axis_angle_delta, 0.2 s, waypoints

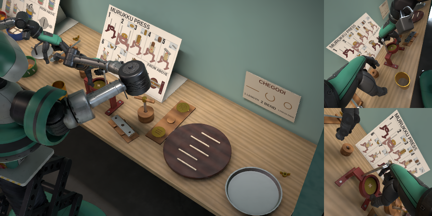R 455 -120 133, -1 -17 -99, 100 -7 0, 42, tips 15 8 120, 15 86 120, 6 43 71, -10 41 62, -22 40 56. L 459 76 178, -17 -11 -98, -57 82 1, 71, tips 15 -5 125, 24 -90 125, 6 -91 125, -10 -40 66, -22 -39 59. Base. Camera -671 -970 1445, 61 30 -74, 40 -91 -4

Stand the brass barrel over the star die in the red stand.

right position: 0.0 0.0 4.0; gripper: 4.2; thumb: 0.0 0.0 0.0; index: 0.0 0.0 0.0; middle: 0.0 0.1 0.3; ring: 0.0 0.0 0.3; little: 0.1 -0.1 0.2
left position: -2.1 -0.5 -1.3; rotation: 0.19 -0.33 -0.92 9.2; gripper: 7.6; thumb: 0.0 0.3 0.0; index: 0.0 -0.1 0.0; middle: 0.0 -0.2 0.0; ring: 0.0 0.0 0.0; little: 0.0 0.0 0.1
